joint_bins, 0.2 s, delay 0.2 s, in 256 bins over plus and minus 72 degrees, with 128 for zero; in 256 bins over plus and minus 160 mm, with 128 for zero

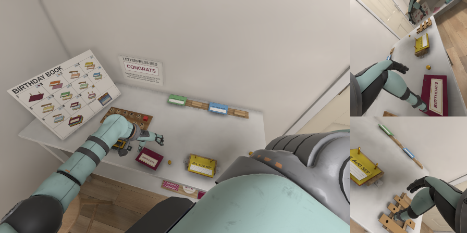R joints -63 70 -22 139 -7 -76 151, 51 -407 888, 5 6 -100, 55 -83 -2, 63, tips 12 1 105, 18 76 106, 4 78 105. L joints 59 -8 -58 46 98 -72 -40, 378 -193 904, 0 0 -100, 34 94 0, 81, tips 13 10 103, 18 -89 104, 3 -90 105. Torso joints 371. Base. Head -40 49. Camera 61 -53 1499, 49 -42 -76, -64 -77 1

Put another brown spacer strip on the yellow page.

133 125 125 121 128 131 125 96 128 133 128 128 123 128 128 122 128 128 128 128 129 128 128 128 255 128 128 128 128 128 128 128 128 128 128 128 128 128 128 128
